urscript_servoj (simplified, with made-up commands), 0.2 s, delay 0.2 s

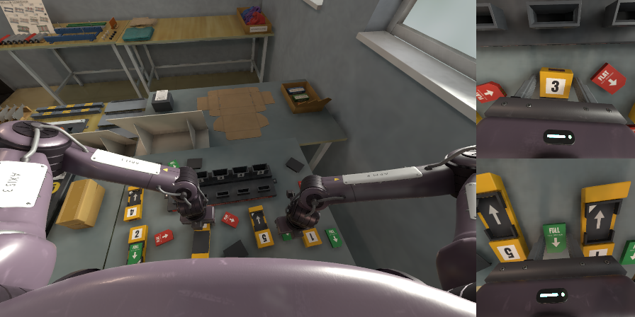R joints 77 48 -124 121 -55 -28 -33, 285 -186 864, 0 0 -100, 16 -99 0, 41. L joints 82 34 -126 115 -54 -22 -12, 313 137 863, 0 0 -100, 4 -100 0, 74. Torso joints 851. Base. Head 0 54. Camera 129 -1 1552, 58 0 -81, 0 -100 0
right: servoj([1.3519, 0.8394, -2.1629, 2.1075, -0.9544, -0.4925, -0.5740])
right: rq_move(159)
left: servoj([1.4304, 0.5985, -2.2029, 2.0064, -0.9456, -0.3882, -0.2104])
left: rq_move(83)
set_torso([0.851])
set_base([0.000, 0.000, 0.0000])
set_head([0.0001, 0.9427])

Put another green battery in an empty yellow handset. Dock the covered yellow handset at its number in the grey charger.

right: servoj([1.3510, 0.8409, -2.1632, 2.1058, -0.9525, -0.4912, -0.5776])
right: rq_move(183)
left: servoj([1.4310, 0.5986, -2.2028, 2.0061, -0.9458, -0.3872, -0.2107])
left: rq_move(116)
